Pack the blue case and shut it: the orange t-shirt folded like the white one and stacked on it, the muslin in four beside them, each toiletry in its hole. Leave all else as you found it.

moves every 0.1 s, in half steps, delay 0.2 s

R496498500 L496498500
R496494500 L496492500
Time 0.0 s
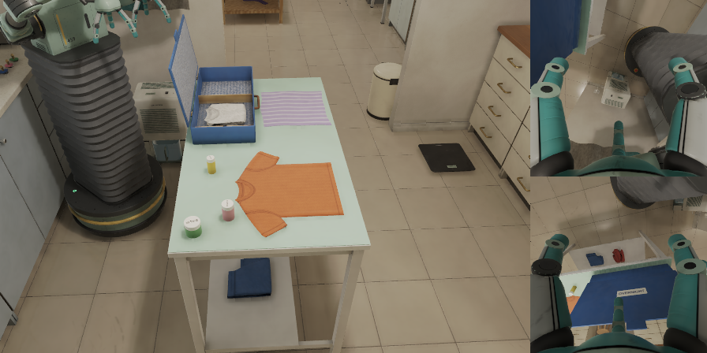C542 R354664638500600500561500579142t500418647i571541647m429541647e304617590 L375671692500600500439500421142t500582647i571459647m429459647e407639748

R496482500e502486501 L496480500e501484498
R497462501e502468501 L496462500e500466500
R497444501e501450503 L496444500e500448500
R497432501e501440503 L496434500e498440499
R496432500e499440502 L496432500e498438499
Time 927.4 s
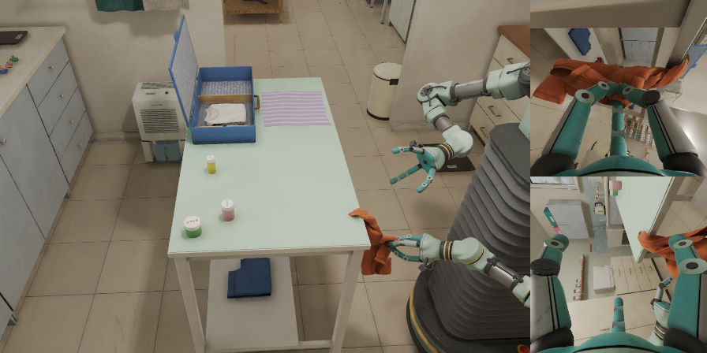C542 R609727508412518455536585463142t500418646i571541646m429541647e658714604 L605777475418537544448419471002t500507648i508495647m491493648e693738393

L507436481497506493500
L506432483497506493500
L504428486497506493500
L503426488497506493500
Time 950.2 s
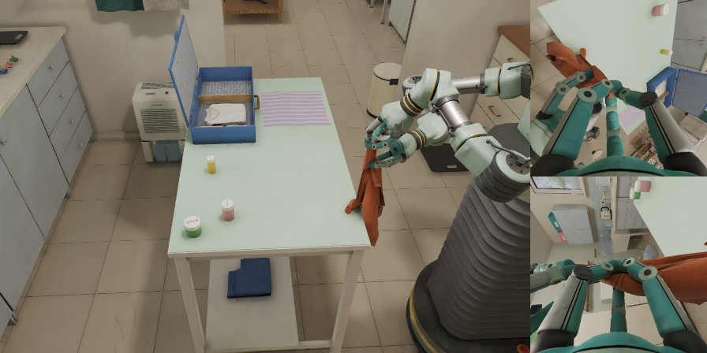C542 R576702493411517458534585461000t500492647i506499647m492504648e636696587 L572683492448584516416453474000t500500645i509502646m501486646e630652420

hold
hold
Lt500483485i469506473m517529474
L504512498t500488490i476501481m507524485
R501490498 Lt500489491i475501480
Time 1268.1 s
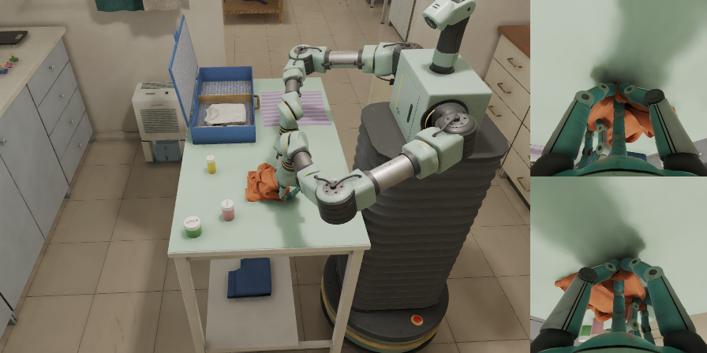C542 R515750537494599487555492417012t500494648i510507649m479513647e533679612 L515750506492599512454507412008t500509647i507493648m485492646e544684433

L503502499
R502500501
hold
hold
R503500502
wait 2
R502500501
hold
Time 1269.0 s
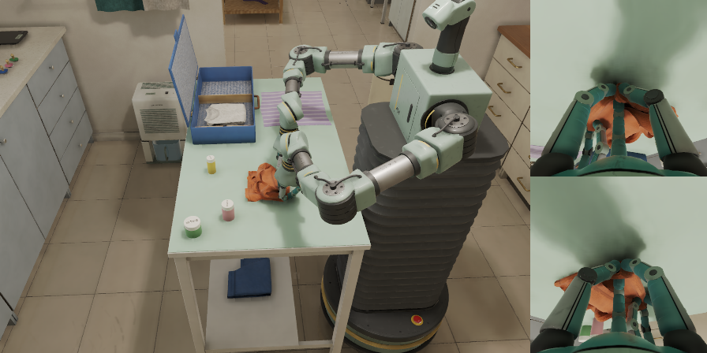C542 R515750537494599487555492417008t500495648i509507649m484510646e533679612 L515750506492599512454507412008t500508647i507492648m485491646e544684433

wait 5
R502492501 L501494498
R502482501 L501484498
R499470502 L499472497
R497462501 L497462498
R497454501 L496456500
R497450501 L496452500
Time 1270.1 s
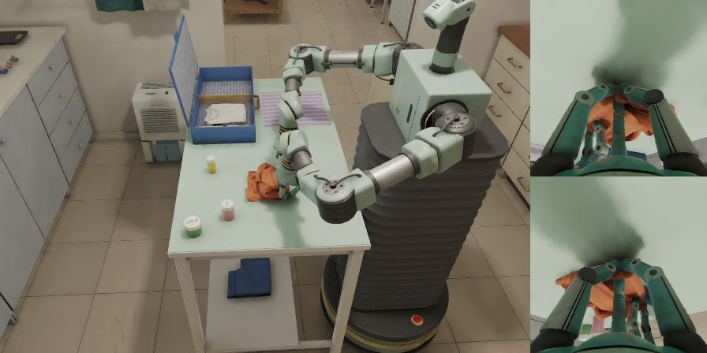C542 R515748537494599487555493417007t500495648i509508648m485510645e533678612 L515748505493599512454507412008t500508647i507492648m485492646e543683433

R496452502 L496450500
R494454501 L497454498
R497460501 L497458498
R497466501 L498466499
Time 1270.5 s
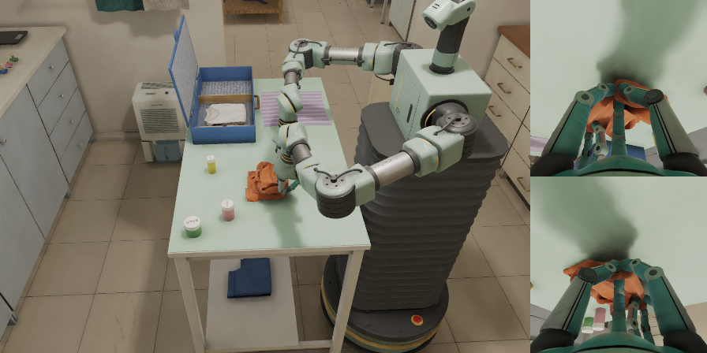C542 R514741537494599487555493417007t500495648i509508648m485510645e532672612 L514741505492599512454507412008t500508647i507492648m486492646e543678432

R500478500
hold
hold
R502496501
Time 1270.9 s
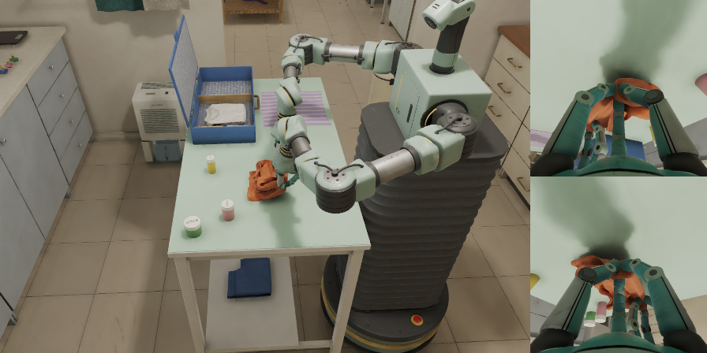C542 R513736537494599487555493417007t500495648i509508648m485510645e532668612 L513736505492599512454507412008t500508647i507492648m486492646e542673432

hold
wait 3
R499490502501500503500 L498488499499500502500
R494480501500500504500 L496478500500500504500
R490466501500500507500 L491466499499500506500
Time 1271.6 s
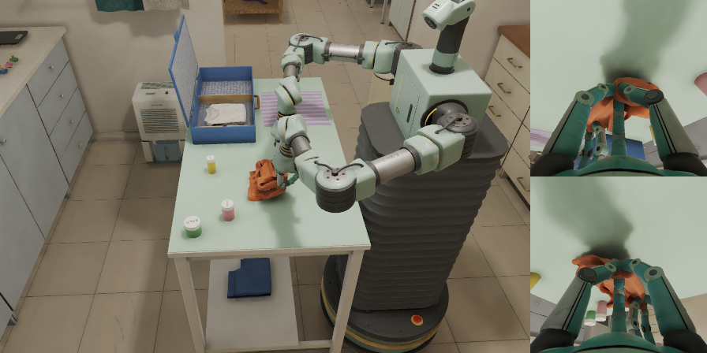C542 R513735537494599487555493417007t500495648i509508648m485510645e532668612 L513736505492599512454507412008t500508647i507492648m486492646e542673432

R487458501499500509500 L489458498499500509500
R483450501501500510500 L488450497498500511500
R483444501500500512500 L488444497500500512500
R481438500500500512500 L488438497500500512500
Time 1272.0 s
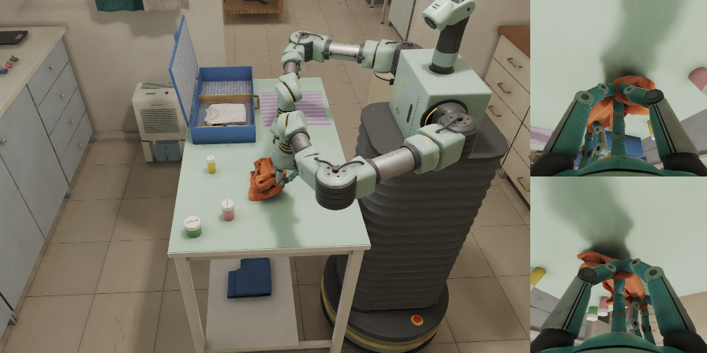C542 R511731537491599487555494417007t500495648i509508648m485510645e532665612 L512732505490599512454506412008t500508647i507492648m486492646e542670432

R484432499499500513500 L487432499499498513500
R484426499499500516500 L487428499498498515500
R487422501499500516500 L489424498498500515500
R489420503499500521500 L491420499498500518500
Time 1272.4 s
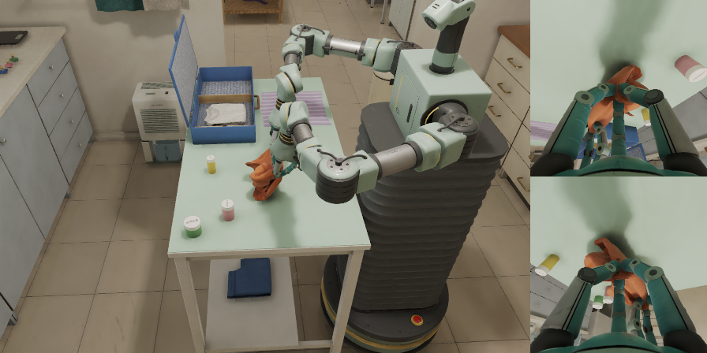C542 R508722537485598487555498417007t500495648i509508648m485510645e532659613 L509722505483598512453503412008t500508647i507492648m486492646e542664432

R492420502499500521500 L492418497499500521500
R493420500498500522500 L494420499500500523500
R494422499498500522500 L496422500499500525500
R496426500498500522500 L496424500498500522500
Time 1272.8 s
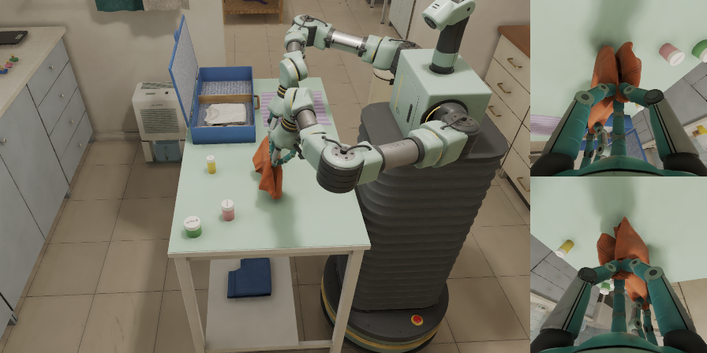C542 R505710537475596486555503417007t500495648i509508648m485510645e534651614 L507710505474596511454497411008t500508647i507492648m486492646e543655431

R497428501499500521500 L497428501497500520500
R499434502500500519500 L498434499498500518500
R499440502499500516500 L500442500499500516500
R502450501500500514500 L501450498499500513500
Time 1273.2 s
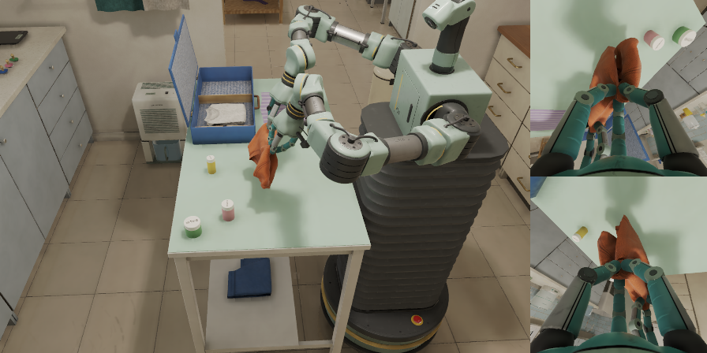C542 R503698537463592485555509417007t500495648i509508648m485510645e536643615 L505698505462592510454491412007t500508647i506492648m486492646e544647431

R502458501500500512500i486489492 L501458498500500512500
R502472501 L501472498
R502484501500500504500 L501484498500500504500
hold
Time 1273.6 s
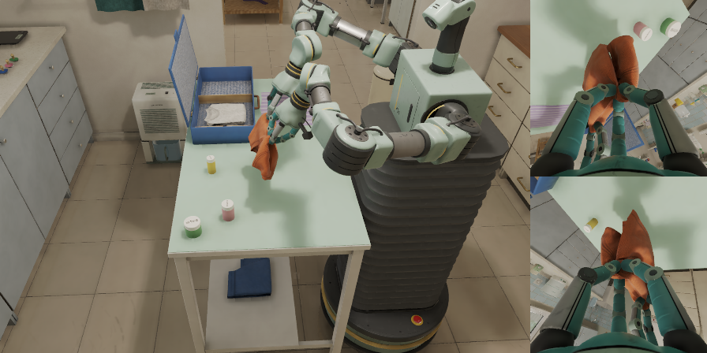C542 R503689537456588485554513417007t500495648i509508648m485510645e537637615 L505689505455589510455487412007t500508647i506492648m486492646e546642430

L503496499
hold
hold
hold
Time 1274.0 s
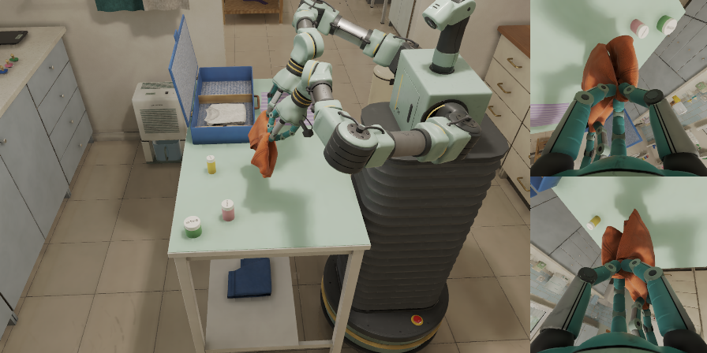C542 R503687537454588485554514417007t500495648i508508649m485510645e538636615 L504688504453588510455486412007t500508647i506492648m486492646e546641430

hold
hold
hold
hold
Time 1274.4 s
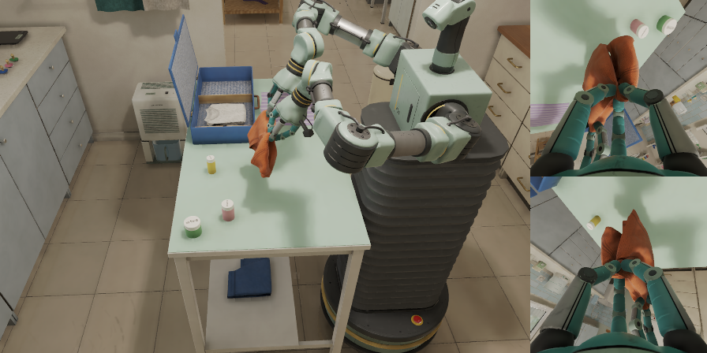C542 R503687537454588485554514417007t500495648i508508649m485510645e538636615 L505687505453588510455486412007t500508647i506492648m486492646e546640430

hold
hold
hold
hold
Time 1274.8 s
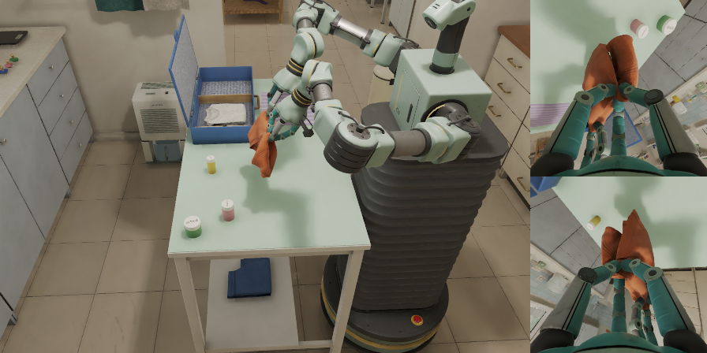C542 R503687537454588485554514417007t500495648i508508649m485510645e538636615 L505687505453588510455486412007t500508647i506492648m486492646e546640430

hold
hold
hold
hold
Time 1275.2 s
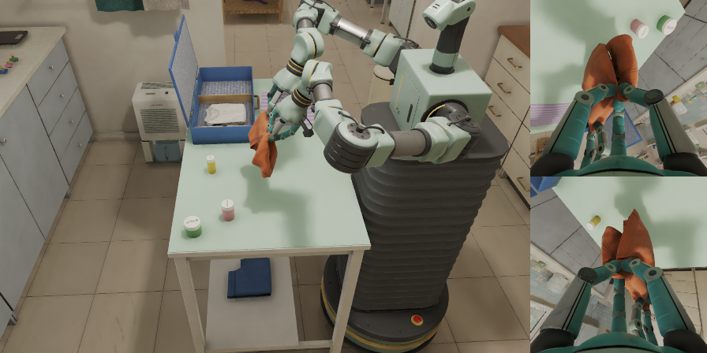C542 R503687537454588485554514417007t500495648i508508649m485510645e538636615 L505687505453588510455486412007t500508647i506492648m486492646e546640430

hold
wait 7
R511502502500500496500 L511504502499498497500
R520508503501500491500 L520508503500498493500
R530512505501500487500 L531512503500500488500
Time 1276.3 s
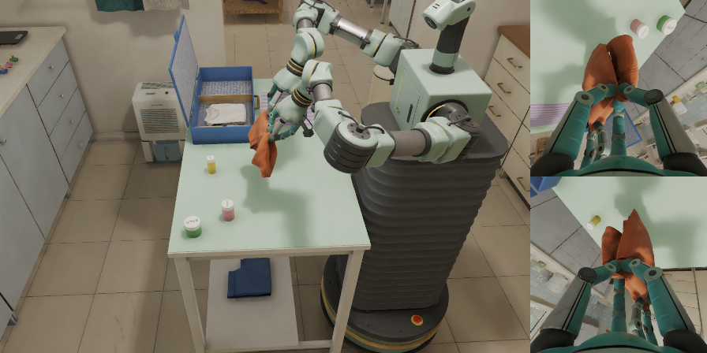C542 R503687537454588485554514417007t500495648i508508649m485510645e538636615 L505687505453588510455486412007t500508647i506492648m486492646e546640430

R539516505501500484500 L539516505501500484500
R547520508503500480500 L546520505501500479500
R553524509502500478500 L552522507500500477500e494510506
R557526510501500475500 L557524507501500475500e495510504
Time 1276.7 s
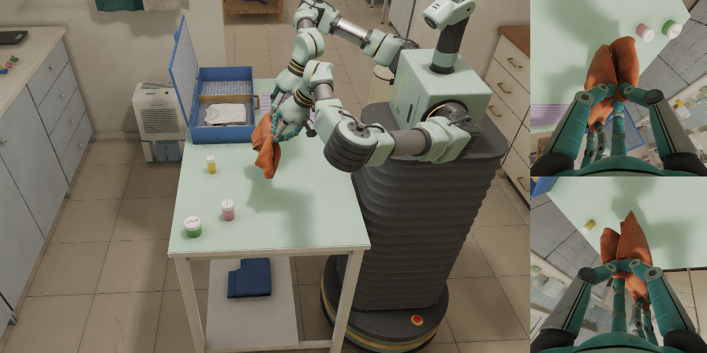C542 R506689537459590485554511417007t500495648i508508649m485510645e538636615 L508689505457590510455489412007t500508647i506492648m486492646e546640431

R560526509503500473500 L561528508501500472500e494512501
R565528510502500471500 L565530510502500471500
R566530511502500471500 L567530509500500469500
R566530511502500471500m506495497 L567530509502500471500
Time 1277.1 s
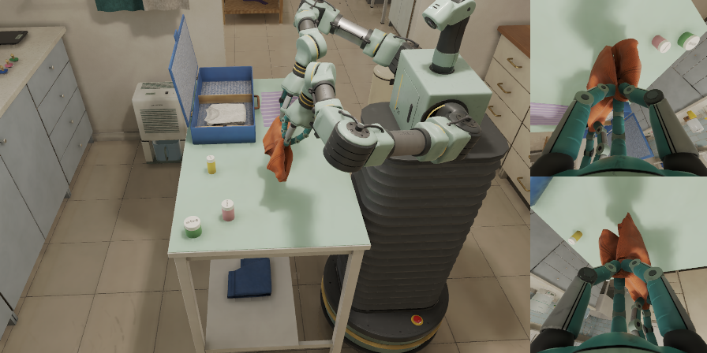C542 R515693538471595486555505417007t500495648i508508649m485510645e539636616 L517693506469595511454495411007t500508647i506492648m486492646e546640431

R565530510502500471500 L566530508502500471500
R563530509502500471500 L563530509502500471500
R560528509503500473500 L559528508501500472500
R554526508501500475500 L554524508501500475500
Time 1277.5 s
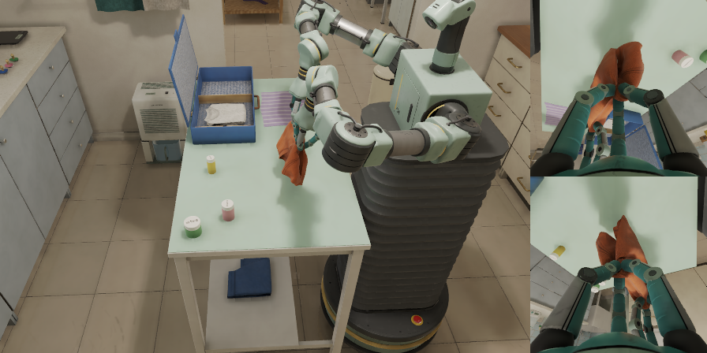C542 R526698540486598487556497417007t500495648i508508649m486510645e539637617 L528698508485598511454503411007t500508647i506492648m486492646e545641432

R550522507502500478500 L550522507502500478500
R543518506501500479500 L543518506501500479500
R536514506501500484500 L537516504501500484500
R526510504
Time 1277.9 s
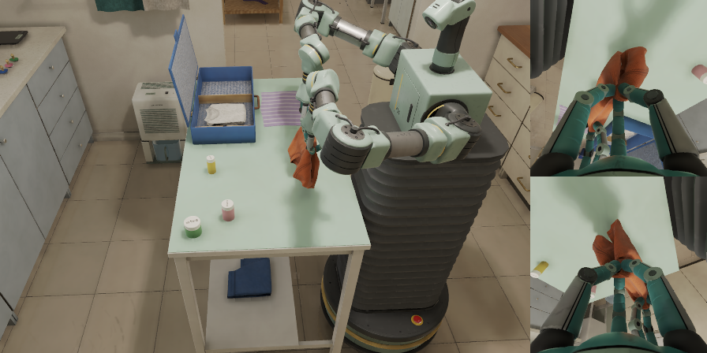C542 R535703541500599488554489417007t500495648i508508649m486510645e538639618 L536703509499599512455510411007t500508647i506492648m486492646e544643432

R515504502501500494500
hold
hold
hold
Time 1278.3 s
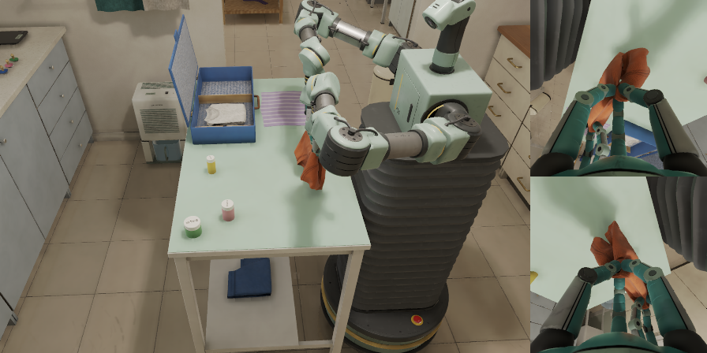C542 R539705542507599488554486417006t500495648i508508649m486510645e538641619 L541705510505599513456514411007t500508647i506492648m487492646e544645433

R502500501
hold
hold
hold
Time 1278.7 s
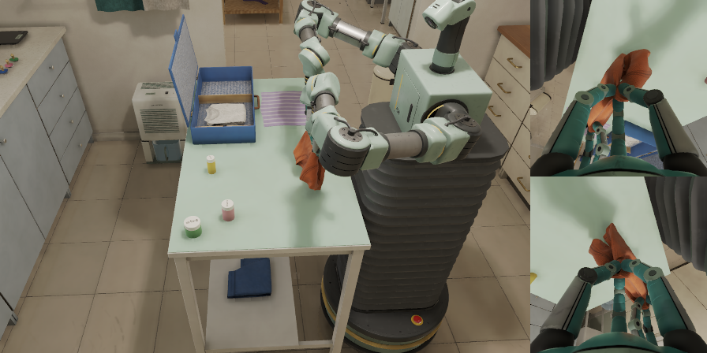C542 R539705542508599488554486417006t500495648i508508649m486510645e538641618 L541705510506599513456514411007t500508647i506492648m487492646e544645433

hold
hold
hold
hold
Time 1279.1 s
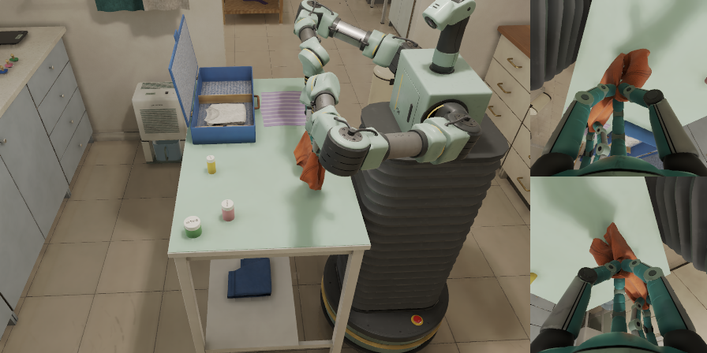C542 R539705542508599488554486417006t500495648i508508649m486510645e538641618 L541705510506599513456514411007t500508647i506492648m487492646e544645433

hold
R496506500 L496506500499500497500
R488512500499500497500 L487512499500500496500
R479520499500500496500 L480520497500500493500
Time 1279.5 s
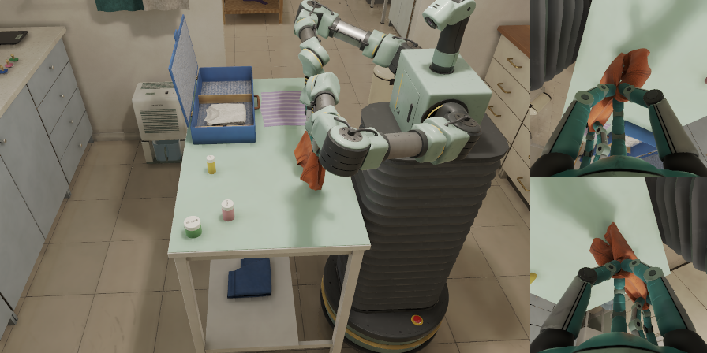C542 R539705542508599488554486417006t500495648i508508649m486510645e538641618 L541705510506599513456514411007t500508647i506492648m487492646e544645433

R475522499500500493500 L476522497500500493500
R471524498501500491500 L472524496500500493500
R469524500501500491500 L469524497500500493500
R468526499 L466526498500500493500
